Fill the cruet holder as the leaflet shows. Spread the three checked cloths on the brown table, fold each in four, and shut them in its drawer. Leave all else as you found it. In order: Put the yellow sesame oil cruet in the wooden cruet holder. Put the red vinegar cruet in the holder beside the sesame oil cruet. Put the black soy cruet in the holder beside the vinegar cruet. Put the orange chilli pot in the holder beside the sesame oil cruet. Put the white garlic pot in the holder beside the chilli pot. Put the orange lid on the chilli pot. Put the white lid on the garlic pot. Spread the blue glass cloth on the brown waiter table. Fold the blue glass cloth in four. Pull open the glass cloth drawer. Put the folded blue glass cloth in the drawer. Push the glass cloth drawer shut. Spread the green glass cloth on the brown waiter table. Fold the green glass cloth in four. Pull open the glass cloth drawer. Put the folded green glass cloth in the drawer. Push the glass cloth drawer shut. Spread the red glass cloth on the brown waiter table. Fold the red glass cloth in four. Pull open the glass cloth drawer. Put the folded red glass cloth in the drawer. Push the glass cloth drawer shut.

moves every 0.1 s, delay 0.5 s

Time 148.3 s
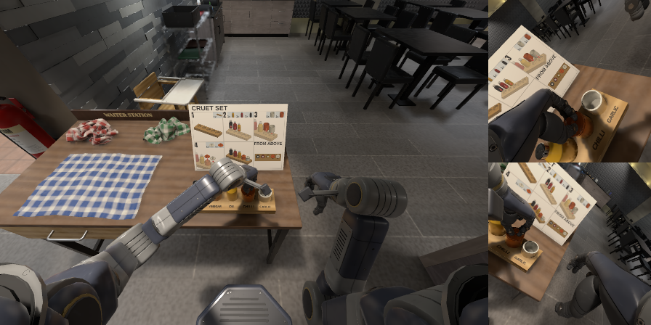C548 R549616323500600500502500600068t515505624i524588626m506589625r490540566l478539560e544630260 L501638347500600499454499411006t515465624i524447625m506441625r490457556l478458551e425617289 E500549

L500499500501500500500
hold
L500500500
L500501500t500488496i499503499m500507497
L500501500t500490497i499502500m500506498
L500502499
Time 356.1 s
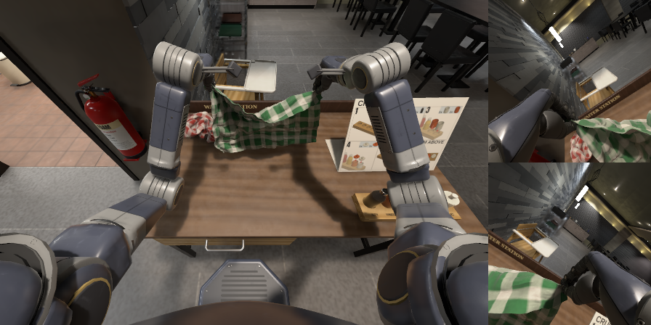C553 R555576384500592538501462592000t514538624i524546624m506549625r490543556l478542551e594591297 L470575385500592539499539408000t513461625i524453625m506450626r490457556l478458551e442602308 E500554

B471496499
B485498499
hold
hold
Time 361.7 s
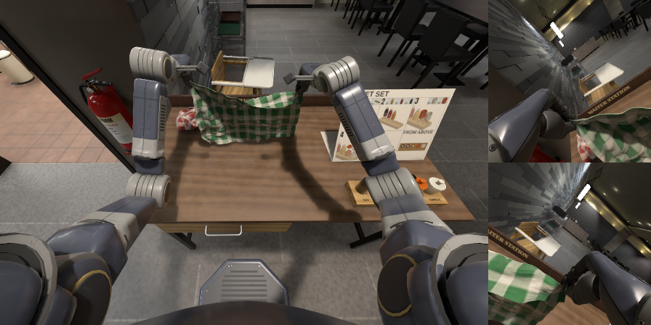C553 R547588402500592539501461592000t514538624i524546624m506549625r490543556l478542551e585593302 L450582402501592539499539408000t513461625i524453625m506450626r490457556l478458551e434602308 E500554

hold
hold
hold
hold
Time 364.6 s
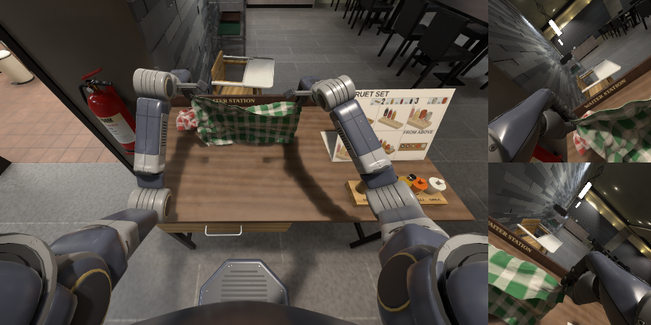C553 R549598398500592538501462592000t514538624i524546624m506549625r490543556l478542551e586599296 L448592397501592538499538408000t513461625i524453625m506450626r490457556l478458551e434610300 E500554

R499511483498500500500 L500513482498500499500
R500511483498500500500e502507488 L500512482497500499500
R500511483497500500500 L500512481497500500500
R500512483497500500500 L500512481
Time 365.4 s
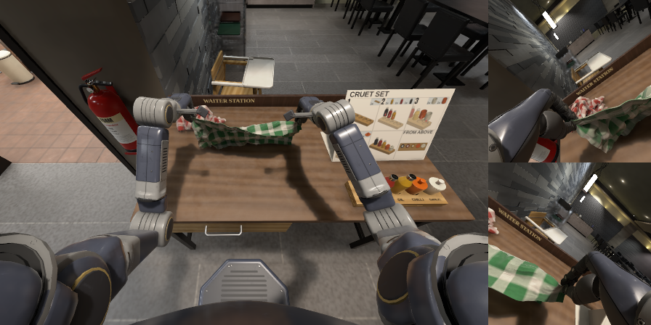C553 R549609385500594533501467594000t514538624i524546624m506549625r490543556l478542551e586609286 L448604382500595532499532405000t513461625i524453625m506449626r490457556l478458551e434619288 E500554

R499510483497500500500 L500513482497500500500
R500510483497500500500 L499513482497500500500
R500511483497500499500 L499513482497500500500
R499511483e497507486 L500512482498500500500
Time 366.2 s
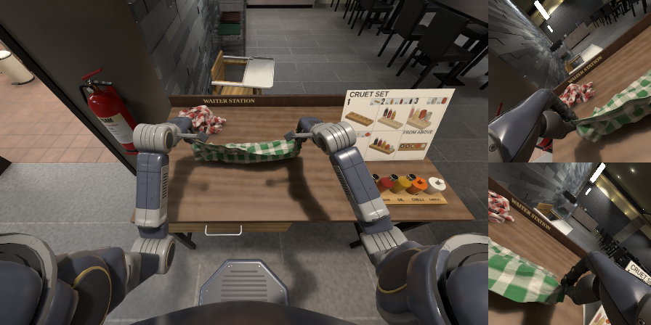C553 R549620370500597525501475597000t514538624i524547624m506549625r490543556l478542551e583617274 L448616366500597524499524403000t513461625i524453625m506449626r490457556l478458551e436626273 E500554

R500510483497500500500 L500513482497500500500
R500510482497500500500 L500513481497500500500
R500511482497500500500 L499512481498500500500
R500511482497500500500 L499512481497500500500
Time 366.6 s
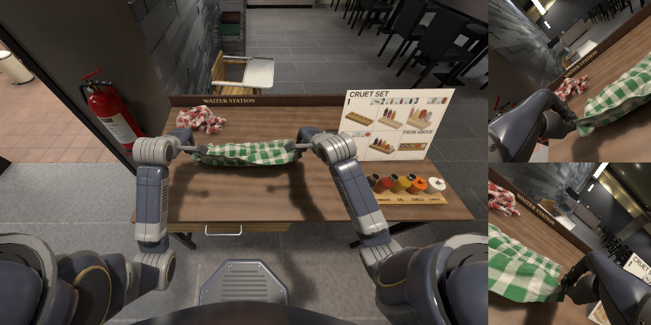C553 R548625363500598521501479598000t514538624i524547624m506550625r490543556l478542551e581620267 L448622358500598521499521402000t513461625i524453625m506449626r490457556l478458551e438629265 E500554

R499510482497500500500 L500512482497500500500
R500510483496500500500e485505484 L500512482497500500500
R500509483496500500500e483505485 L500512481496500500500
R500509482496500500500e475506484 L500511481496500500500
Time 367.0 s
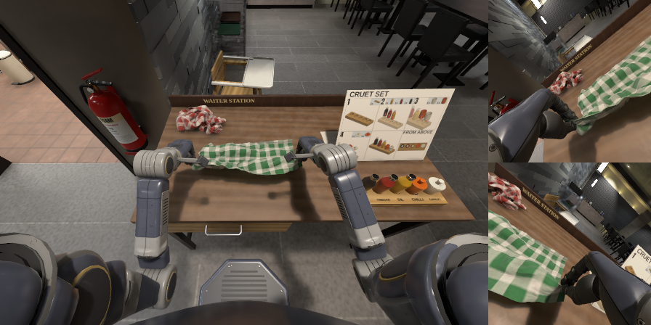C553 R548630355500598517501483598000t514538624i524547625m506550625r490543556l478542551e576624259 L448628350500599516499516401000t513461625i524453625m506449626r490457556l478458551e440630256 E500554

R500510481496500500500e461507483 L499511481497500500500
R500508482497500499500e437505486 L499511481497500500500
R499507483497500499500e424499491 L500511481496500500500
R499508483496500500500e436494493 L500512482496500500500
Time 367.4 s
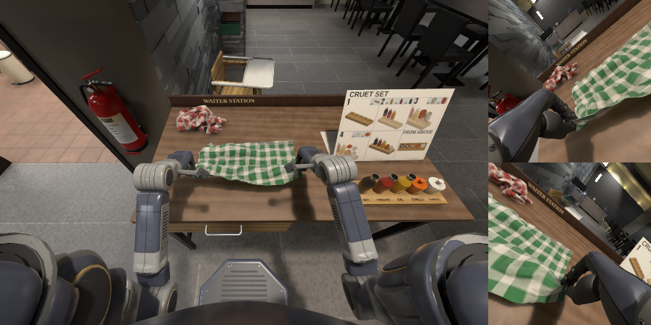C553 R548635348500599512501488599000t514538624i524547625m506550625r490543556l478542551e568628252 L448634342500599512499512401000t513461625i524453625m506449626r490457556l478458551e442630247 E500554

R500510482496500500500e456491492 L500512482497500500500
R500509483496500500500e472492492 L501510483497500500500
R500507485497500500500e482494493 L501508485
R501505489498500500500 L500505490498500500500
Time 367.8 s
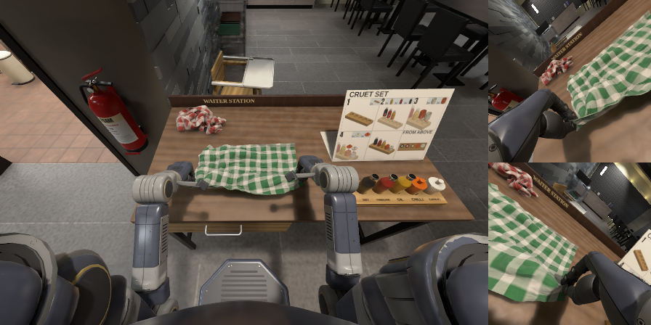C553 R548639340500600507501493600000t514538624i524547625m506550625r490543556l478542551e548630245 L448639334500600507499507400000t513461625i524453625m506449626r490457556l478458551e444629239 E500554

R500503493 L500503493
R500501497499500499500
hold
R501500499500500500500 L500500499
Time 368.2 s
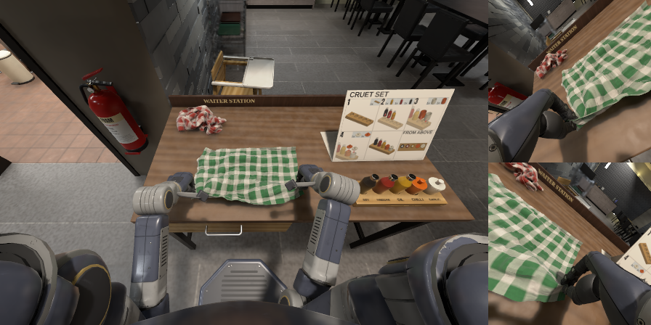C553 R548643333500600502501498600000t514538624i524547625m506550625r490543556l478542551e526627242 L448644326500600502500502400000t513461625i524453625m506449626r490457556l478458551e447627230 E500554

R500500499
hold
L500499499
hold
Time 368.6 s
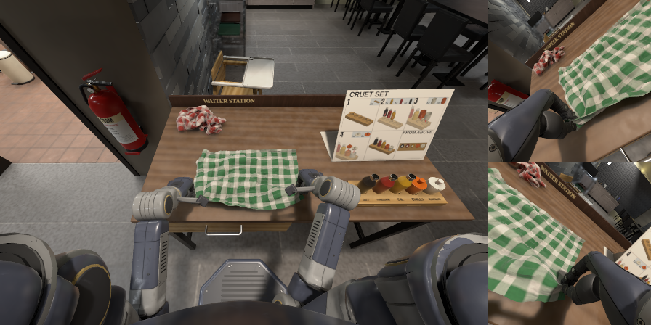C553 R548644330500600500501500600000t514538624i524547625m506550625r490543556l478542551e523625240 L448646323500600500500500400000t513461625i524453625m506449626r490457556l478458551e448626227 E500554

hold
R501501498 L500501498
R501503498 L500503497
R500507497 L499506495
R499510496 L499508493
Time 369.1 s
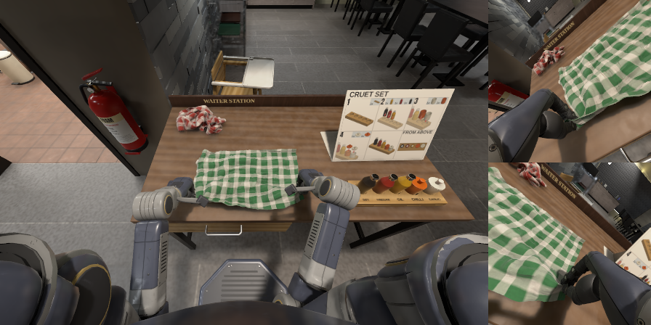C553 R548645330500600500501500600000t514538624i524547625m506550625r490543556l478542551e523625240 L448646323500600500500500400000t513461625i524453625m506449626r490457556l478458551e448626227 E500554

R499511496 L499510492
R500511495 L500511492
R500511495 L500510492
R500510496 L499509492
R500508497 L499506494501500500500
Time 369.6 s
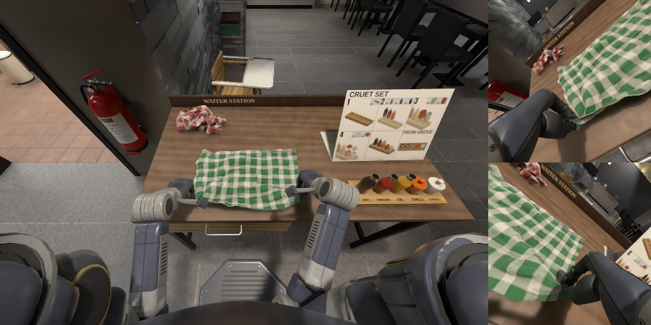C553 R548646329500600500501500600000t514538624i524547625m506550625r490543556l478542551e521624239 L447647322500600500499500400000t513461625i524453625m506449626r490457556l478458551e448626225 E500554

R501505497 L500504497e506497495
R500502498501500501500e495498500 L500502498
Re496498501
R501500500500500500500
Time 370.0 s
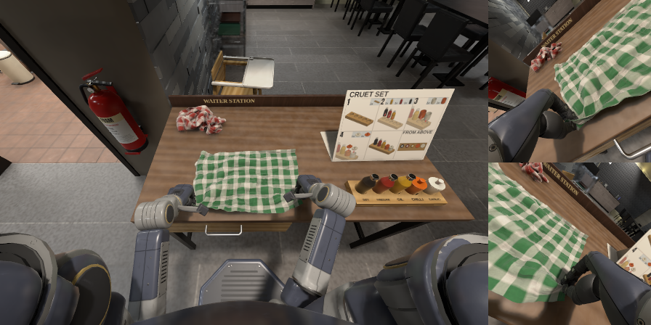C553 R548651328500600500501500600000t514538624i524547625m506550625r490543556l478542551e517622237 L447652319500600500500500400000t513461625i524453625m506449626r490457556l478458551e450623220 E500554

hold
R500499499
R500499499t507539478i493482490m498483488 Lt506464482i495514494m499516490
Rt504522490i498498499m499496495r500498502l500499501 Lt504481491i499501498m500503495r500502502l501501502
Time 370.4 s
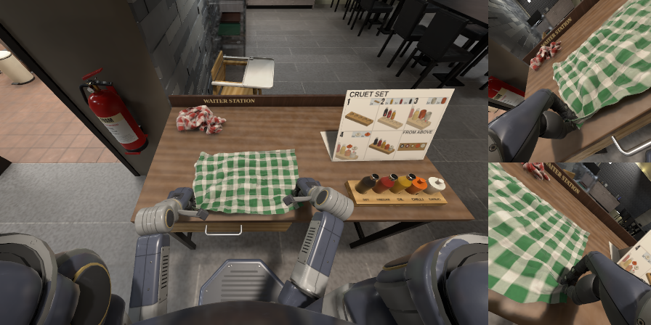C553 R548654327499600500501500600000t514538624i524547625m506550625r490543556l478542551e515621236 L447654318500600500500500400000t513461625i524453625m506449626r490457556l478458551e452622217 E500554

Rt502495499i501515501m500515500r500498506l501498506 Lt502507499i502483502m501485499r500502507l500501503
Rt502481501i502527502m500523501l500498505 Lt502520500i501474501m500481499r500502506l500501505
Rt501476501i500522500m500523501r500499504l500499503 Lt501525501i499476500m500478501l500501504
Rt500485501i499514499m500512500r500500502l500500502 Lt500515500m500488500r500500502
Ri499504499m500503500r500500502 Li499496499m500496500r500500502l500500502
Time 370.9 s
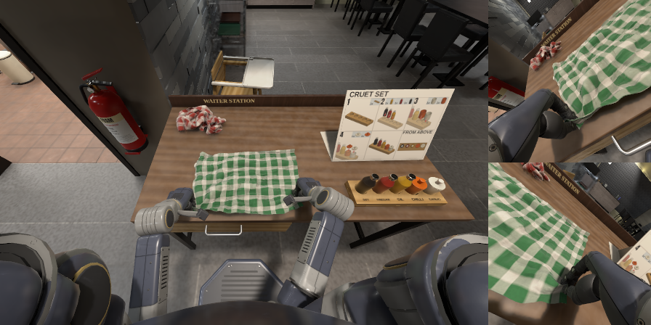C553 R548654327499600500501500600000t514538624i524547625m506550625r490543556l478542551e514621236 L447654318500600500500500400000t513461625i524453625m506449626r490457556l478458551e452622217 E500554

Rm500499500r500500502l501500502 Lr500500502
Rt500501500r500500502 Li500501500r500500502l500500502
Rr500500502l500500502 Lt500499500
Rl500500501 Lt500499500r500501501
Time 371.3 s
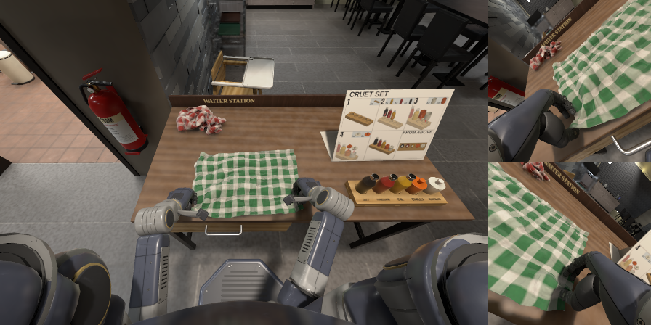C553 R548654327499600500501500600033t515524624i525571627m506572625r490541562l478539556e515621236 L447654318500600500500500400032t515476625i524429626m506429625r490459562l478460556e452622217 E500554

Lr500501501l501501501
hold
hold
hold
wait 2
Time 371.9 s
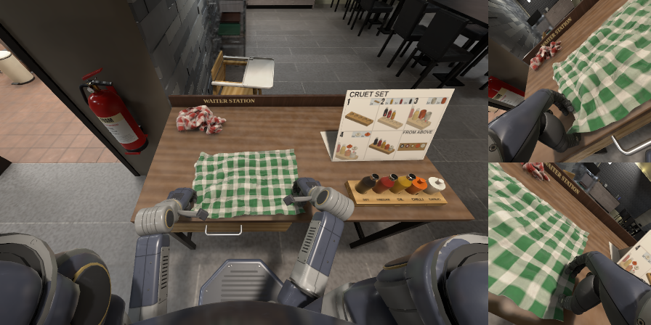C553 R548654327499600500501500600040t515519624i524575626m506575625r490540566l479539559e515621236 L447654318500600500500500400040t515481624i523426625m506425625r490460566l479461560e452622217 E500554

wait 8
R500500499
hold
hold
R501496500 L500495499
R501491500 L500490499
R502485499 L499484500
R502481499 L498480500
R504478502 L497477504
R505477506e525512514 L497477508
R507479512 L497480515
R508482516 L497483520
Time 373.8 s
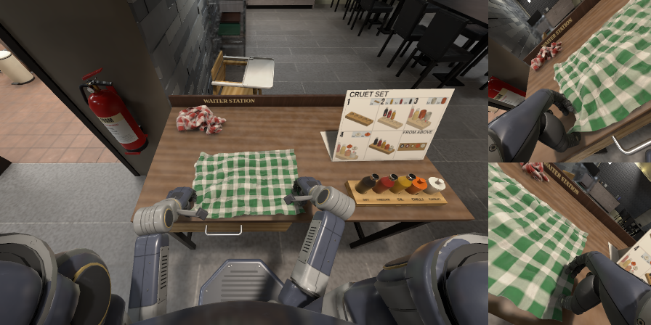C553 R549652327499600500501500600040t515519624i524575626m506575625r490540566l479539559e515622237 L447652318500600501500501400040t515481624i523426625m506425625r490460566l479461560e452622218 E500554

R508487515 L497487521
R508491512e581501510 L497489519
R508490513 L497489518
R508487518 L496488520
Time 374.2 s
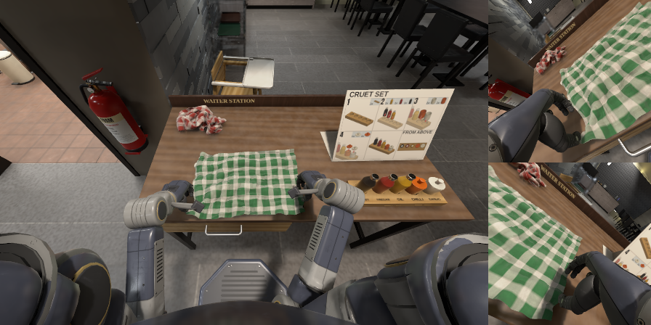C553 R550643329500600500501500600040t515519624i524575626m506575625r490540566l479539559e523625241 L446643320500600501500501400040t515481624i523426625m506425625r490460566l479461560e450625225 E500554

R508486520 L496487523
R507487518 L496489521
R506489514 L497491517
R505492509 L498493511
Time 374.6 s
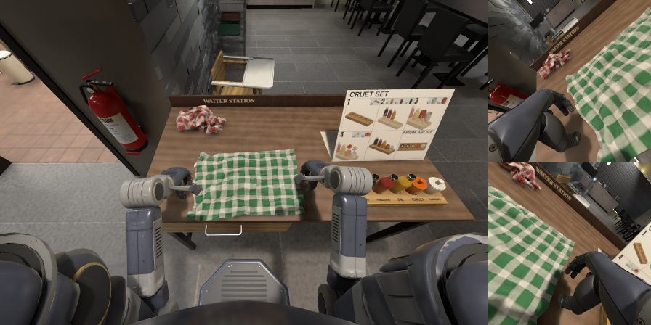C553 R553637335500600500501500600040t515519624i524575626m506575625r490540566l479539559e556630246 L444637329500600500499500400040t515481624i523426625m506425625r490460566l479461560e445629239 E500554

R503495505 L499495505
L499498501
hold
hold
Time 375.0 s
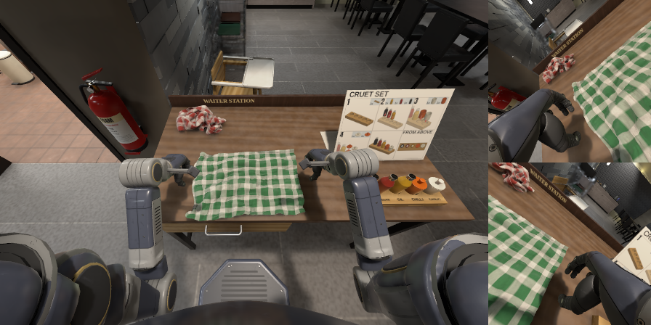C553 R557632343500600500501500600040t515519624i524575626m506575625r490540566l479539559e576624256 L443632338500600500499500400040t515481624i523426625m506425625r490460566l479461560e441630254 E500554

R497502500 L501503500
R495506501500499500500 L504507501
R492511503500498500500 L506511502500499500500
R489514505500498499500 L508514503500498500500
